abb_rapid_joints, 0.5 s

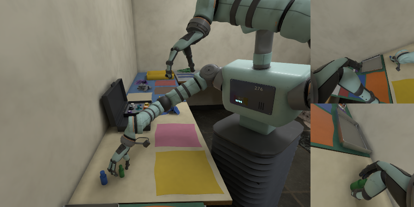R joints 60 37 -37 73 57 -76 55, 676 -202 36, 0 0 -100, 100 6 0, 38, tips 12 14 104, 18 64 105, 4 65 105. L joints 134 37 -71 83 128 -118 115, 497 -38 449, 0 0 -100, -100 0 0, 81, tips 13 10 103, 18 -89 104, 3 -90 105. Torso joints 187. Base. Camera 836 326 548, -51 -77 -38, -82 56 -4
T_ROB_R: MoveAbsJ [59.7,37.3,-37.0,73.4,57.5,-76.2,54.9], vmax, fine, tool0;
T_ROB_R: g_MoveTo 37.9;
T_ROB_R: Set_thumb [12.4,14.0,104.5];
T_ROB_R: Set_index [18.0,64.4,105.5];
T_ROB_R: Set_middle [3.6,64.6,105.1];
T_ROB_L: MoveAbsJ [133.9,37.2,-71.0,83.2,127.8,-118.5,115.2], vmax, fine, tool0;
T_ROB_L: g_MoveTo 80.6;
T_ROB_L: Set_thumb [12.7,10.3,103.3];
T_ROB_L: Set_index [17.8,-89.0,104.3];
T_ROB_L: Set_middle [3.4,-89.5,105.2];
Set_torso [186.8];
Set_base [0.0,0.0,0.0];

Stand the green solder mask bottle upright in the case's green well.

T_ROB_R: g_MoveTo 22.7;
T_ROB_R: Set_thumb [12.5,21.4,104.5];
T_ROB_R: Set_index [18.0,55.1,105.5];
T_ROB_R: Set_middle [3.6,56.3,105.1];
Set_base [0.2,0.1,0.0];
